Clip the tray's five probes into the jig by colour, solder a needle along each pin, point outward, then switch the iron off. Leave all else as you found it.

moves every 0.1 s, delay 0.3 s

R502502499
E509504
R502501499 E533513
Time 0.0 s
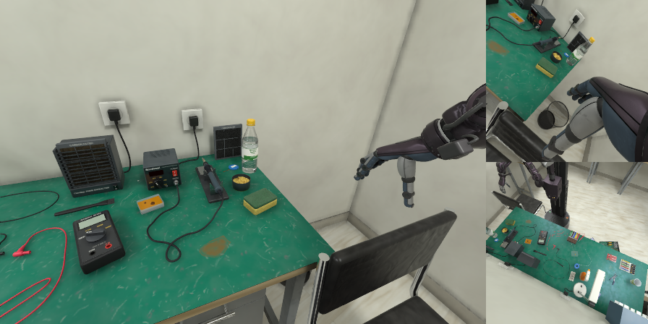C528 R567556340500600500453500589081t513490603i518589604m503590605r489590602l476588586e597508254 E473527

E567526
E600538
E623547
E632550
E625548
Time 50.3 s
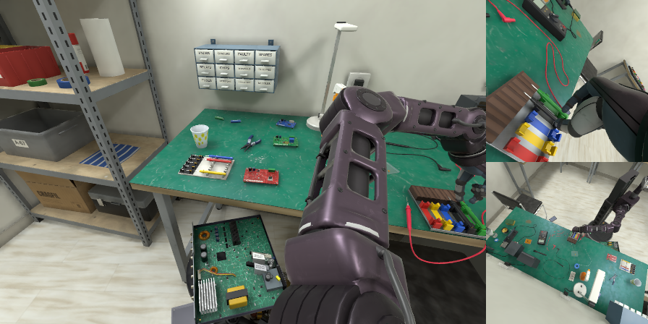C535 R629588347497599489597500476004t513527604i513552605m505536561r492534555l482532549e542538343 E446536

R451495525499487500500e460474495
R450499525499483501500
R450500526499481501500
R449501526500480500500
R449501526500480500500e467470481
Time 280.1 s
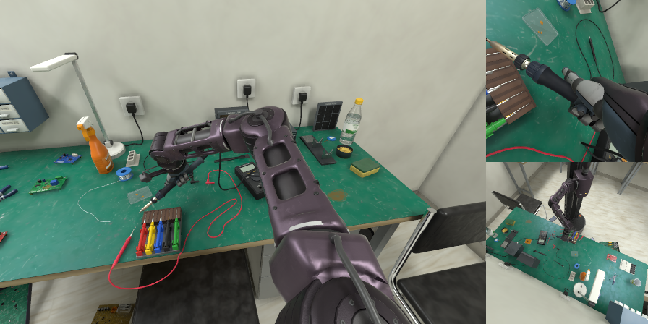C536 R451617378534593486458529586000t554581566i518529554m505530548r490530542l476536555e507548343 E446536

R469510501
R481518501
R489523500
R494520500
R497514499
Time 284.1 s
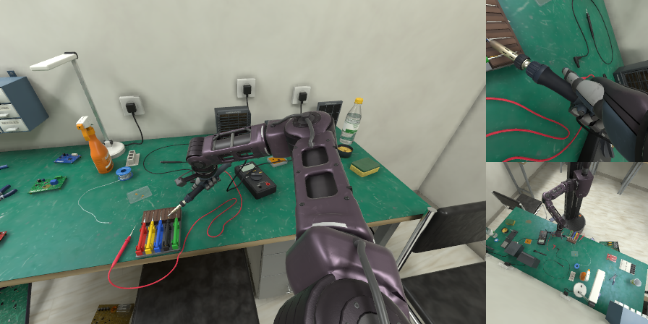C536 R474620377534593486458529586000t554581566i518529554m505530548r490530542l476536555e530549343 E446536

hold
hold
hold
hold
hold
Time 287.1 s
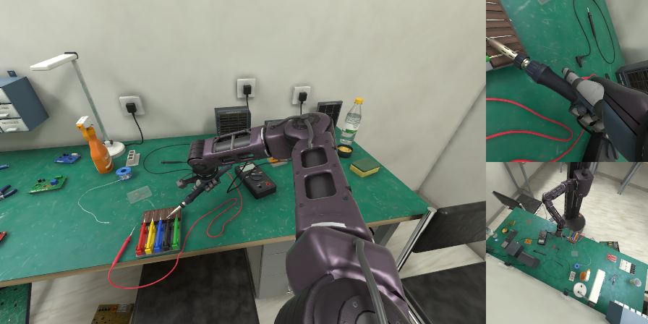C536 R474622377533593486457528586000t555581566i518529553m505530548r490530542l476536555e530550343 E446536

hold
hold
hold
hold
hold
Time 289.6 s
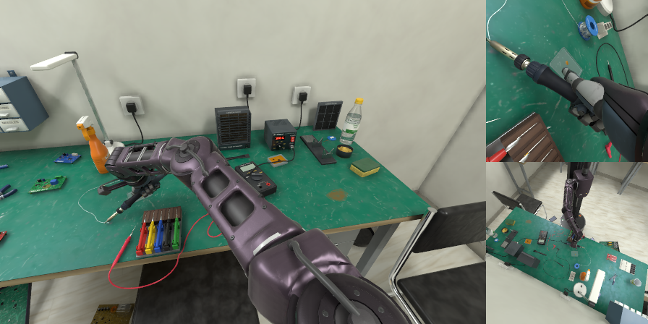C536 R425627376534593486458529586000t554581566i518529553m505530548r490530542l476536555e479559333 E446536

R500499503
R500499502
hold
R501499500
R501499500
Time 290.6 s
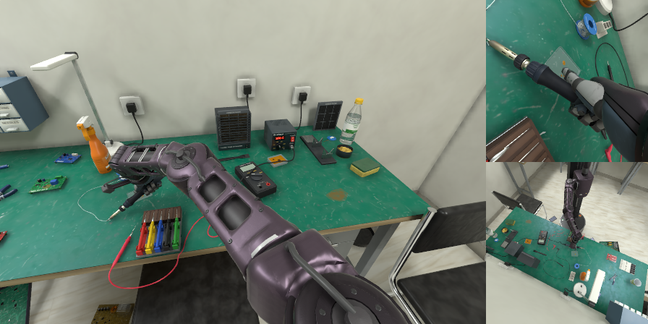C536 R425627379534593486457529586000t555581566i518529553m505530548r490530542l476536555e477561332 E446536

R530482498e536478518
R543491498e549479519
R552496497e556484518
R554498497e555490514
R554499497e556493509
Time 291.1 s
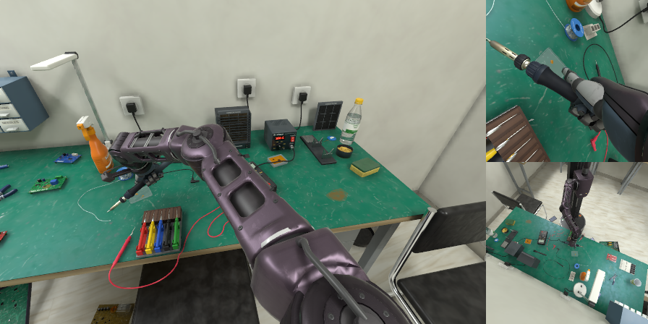C536 R434617379534593487457528586000t554581566i518529553m505530548r490530542l476536555e492550339 E446536

R554500497
R553499497
R550499498
R538501498
R524503498
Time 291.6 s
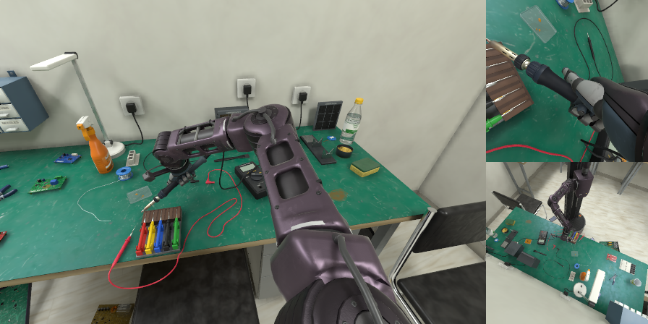C536 R460616378534593487457528586000t554581566i518529553m505530548r490530542l476536555e520547343 E446536

R511502498
hold
hold
hold
R499505499
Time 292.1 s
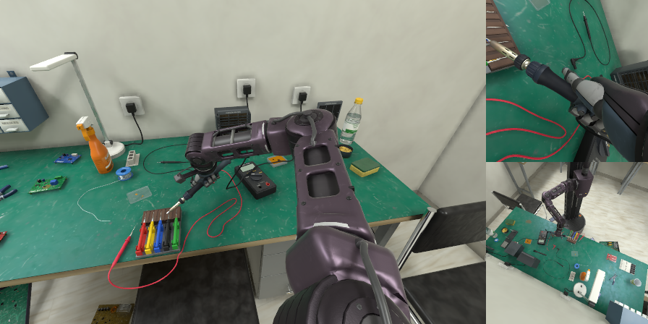C536 R474617377534593486457528586000t554581566i518529553m505530548r490530542l476536555e531548342 E446536

R499510499
R500512499
R500510499
hold
R499502498
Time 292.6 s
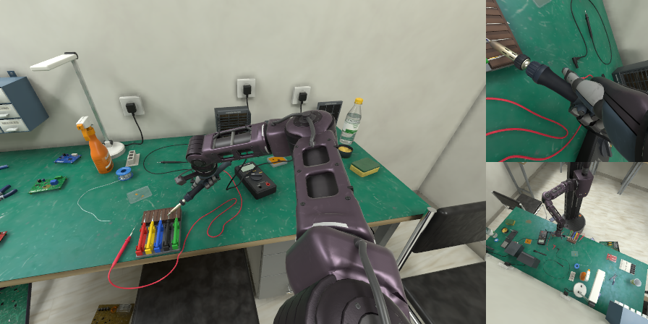C536 R474619377534593486457528586000t554581566i518529553m505530548r490530542l476536555e530549343 E446536

hold
hold
hold
hold
hold
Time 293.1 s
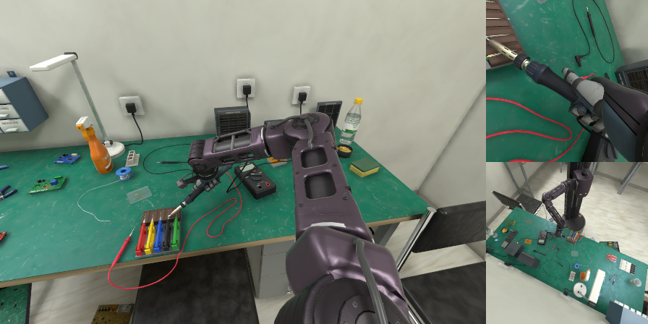C536 R474622377533593486457528586000t554581566i518529553m505530548r490530542l476536555e530550343 E446536

hold
hold
hold
hold
hold
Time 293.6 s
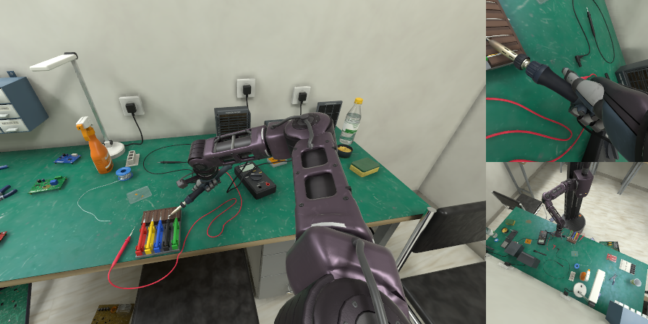C536 R474622377533593485457528586000t554581566i518529553m505530548r490530542l476536555e530550343 E446536

hold
hold
hold
hold
hold
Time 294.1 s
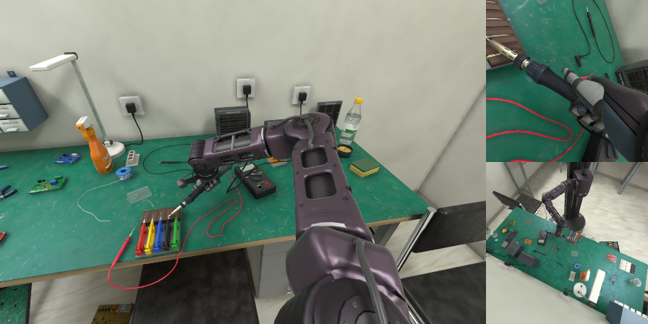C536 R474622377533593485457528586000t554581566i518529553m505530548r490530542l476536555e530550343 E446536

hold
hold
hold
hold
hold
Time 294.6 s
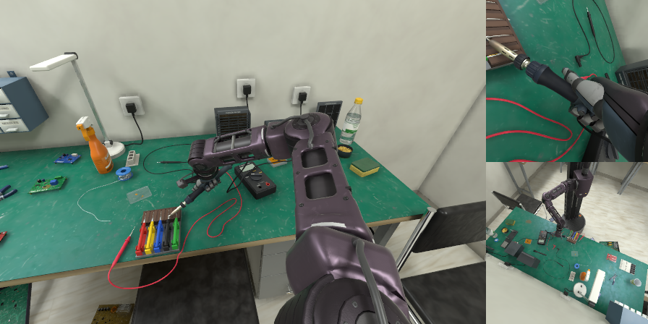C536 R474622377533593485457528586000t554581566i518529553m505530548r490530542l476536555e530550343 E446536

R498492499
R496484499
R486483500
R473488500
R459494501
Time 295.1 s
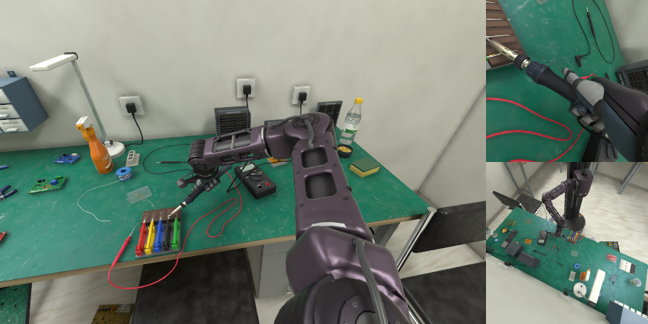C536 R474620377533593486457528586000t554581566i518529553m505530548r490530542l476536555e530549343 E446536

R451497502
R447499502
R446499502e444503494
R447499502e443505490
R449499502e445507485
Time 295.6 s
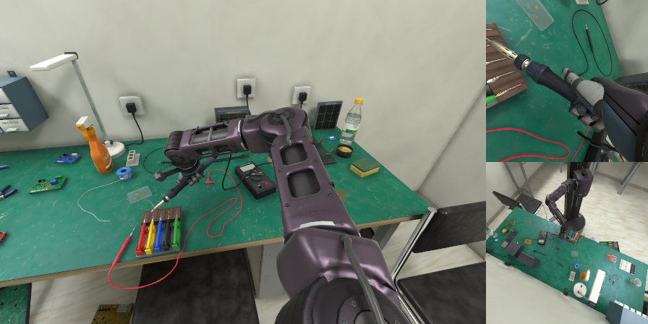C536 R457616378534593486458529586000t554581566i518529553m505530548r490530542l476536555e511548343 E446536

R455503501
R463508501
R475517501
R485523501
R492522500
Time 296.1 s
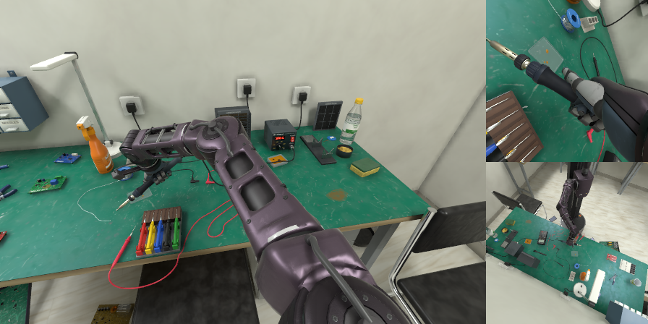C536 R432617380534593486458529586000t554581566i518529553m505530548r490530542l476536555e484553336 E446536

R497516499
R500508497
R501502494
R501500493
R501499493
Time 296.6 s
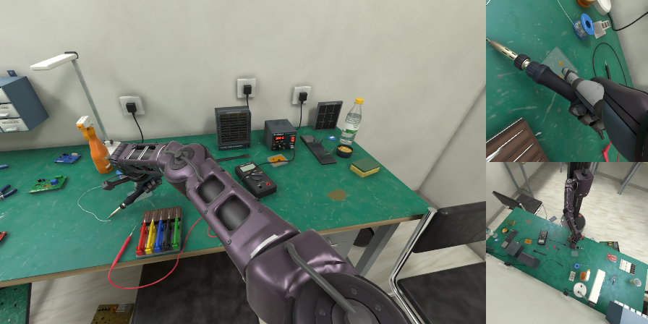C536 R426627380534593486458529586000t554581566i518529553m505530548r490530542l476536555e476561331 E446536

R500499494
R500499495
hold
R501499497
hold
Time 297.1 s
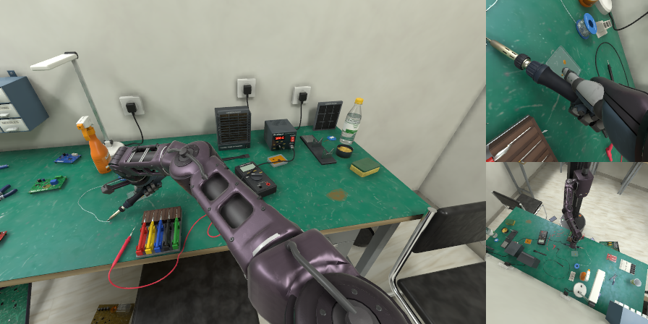C536 R425627378533593486458528586000t554581566i518529553m505530548r490530542l476536555e478560332 E446536

R501498498
R501490499
R501481499
R504474499
R511474499
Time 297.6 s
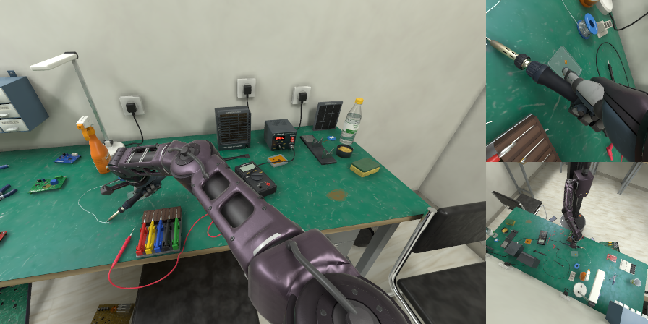C536 R426627377534593486458528586000t554581566i518529553m505530548r490530542l476536555e479560333 E446536

R524480500e529478513
R538489500e542482517
R546495500e548488517
R549498501e550493514
R550499501e551495510
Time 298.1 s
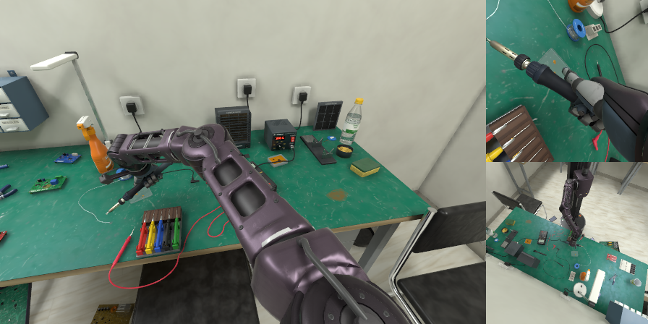C536 R433617377534593487457528586000t554581566i518529553m505530548r490530542l476536555e491550339 E446536

R550499500e551495506
R551499500
R551499500
R549499500
R545499500
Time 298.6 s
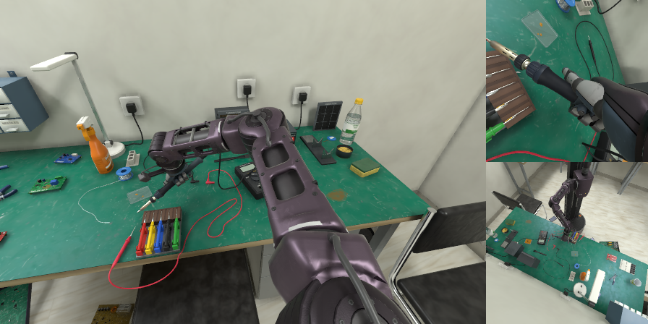C536 R457616378534593487457528586000t554581566i518529553m505530548r490530542l476536555e517547343 E446536

R533501500
R520503500
R509502500
hold
R500499499
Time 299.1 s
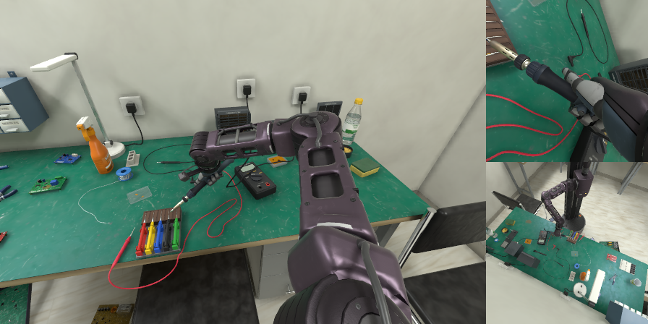C536 R478617379534593486457528586000t554581566i518529553m505530548r490530542l476536555e534549342 E446536

hold
hold
R499504498
R499509497
R499512497
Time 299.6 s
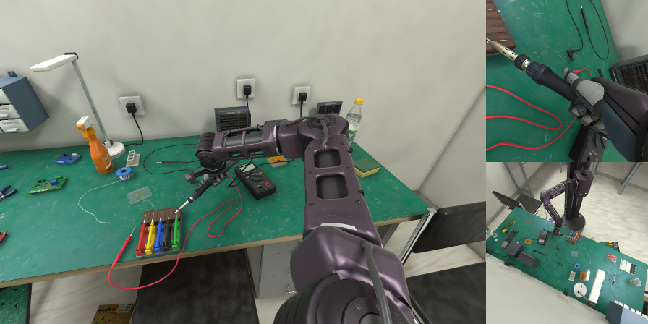C536 R480618379534593486457528586000t554581566i518529553m505530548r490530542l476536555e536550342 E446536

R500510498
R500505499
hold
hold
hold
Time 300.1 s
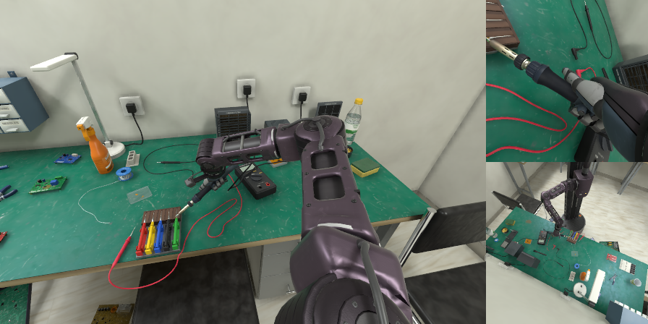C536 R480622378534593486457528586000t554581566i518529553m505530548r490530542l476536555e535551342 E446536

hold
hold
hold
hold
hold
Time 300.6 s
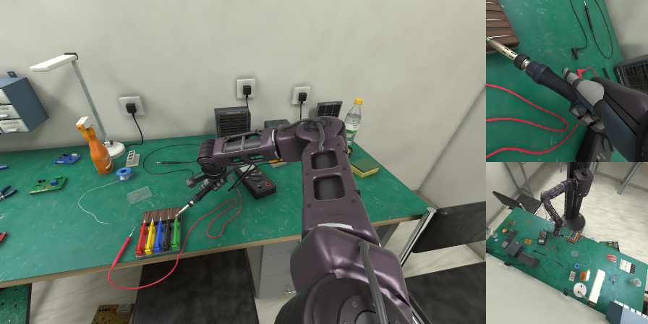C536 R480622378533593486457528586000t554581566i518529553m505530548r490530542l476536555e535551342 E446536

hold
hold
hold
hold
hold
